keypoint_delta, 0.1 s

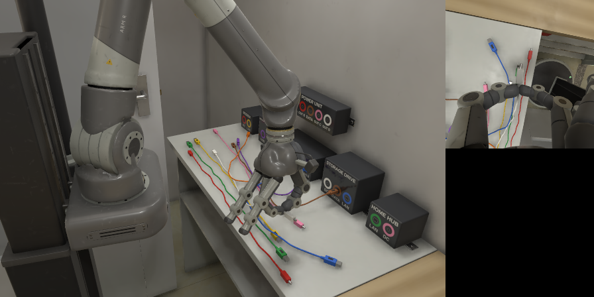R 138 520 662, 7 98 -19, -85 -4 -52, 0, tips 0 -13 157, 30 126 155, 0 7 160, -30 125 157. Camera 648, 0 47 88, 100 0 0

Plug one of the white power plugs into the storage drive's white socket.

R500501506500499499501499499t500518487i500499501m500472477r500501498
